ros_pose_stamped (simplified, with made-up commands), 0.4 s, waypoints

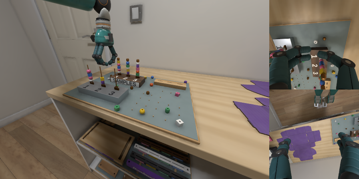R 371 -171 387, 0 0 -100, 0 100 0, 126, tips 0 -75 146, 12 74 147, -12 74 147. L 471 409 84, -7 -2 -100, 100 5 -7, 15, tips 0 17 129, 12 -15 131, -12 -15 130. Base. Head 34 29. Camera 178 51 193, 73 49 -48, 56 -83 0
right_pose: {position: {x: 0.3707, y: -0.1714, z: 0.3872}, orientation: {x: -0.001, y: -1.000, z: 0.000, w: 0.002}}
right_gripper: {position: 0.1261}
right_thumb: {thumb_x: 0.0000, thumb_y: -0.0749, thumb_z: 0.1456}
right_index: {index_x: 0.0115, index_y: 0.0737, index_z: 0.1467}
right_middle: {middle_x: -0.0115, middle_y: 0.0737, middle_z: 0.1467}
left_pose: {position: {x: 0.4714, y: 0.4087, z: 0.0844}, orientation: {x: -0.689, y: -0.724, z: 0.033, w: 0.019}}
left_gripper: {position: 0.0151}
left_thumb: {thumb_x: 0.0000, thumb_y: 0.0169, thumb_z: 0.1292}
left_index: {index_x: 0.0115, index_y: -0.0153, index_z: 0.1308}
left_middle: {middle_x: -0.0115, middle_y: -0.0154, middle_z: 0.1304}
base: {forward: 0.0000, left: 0.0000, turn_left: 0.000}
head: {pan: 0.593, tilt: 0.504}

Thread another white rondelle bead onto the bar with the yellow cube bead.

right_pose: {position: {x: 0.3707, y: -0.1713, z: 0.3876}, orientation: {x: -0.001, y: -1.000, z: 0.000, w: 0.002}}
right_index: {index_x: 0.0115, index_y: 0.0736, index_z: 0.1468}
right_middle: {middle_x: -0.0115, middle_y: 0.0736, middle_z: 0.1468}
left_pose: {position: {x: 0.4730, y: 0.4130, z: 0.0076}, orientation: {x: -0.707, y: -0.706, z: 0.029, w: 0.019}}
left_gripper: {position: 0.0147}
left_thumb: {thumb_x: 0.0000, thumb_y: 0.0168, thumb_z: 0.1292}
left_index: {index_x: 0.0115, index_y: -0.0154, index_z: 0.1307}
left_middle: {middle_x: -0.0115, middle_y: -0.0155, middle_z: 0.1303}
base: {forward: 0.0001, left: 0.0000, turn_left: 0.000}
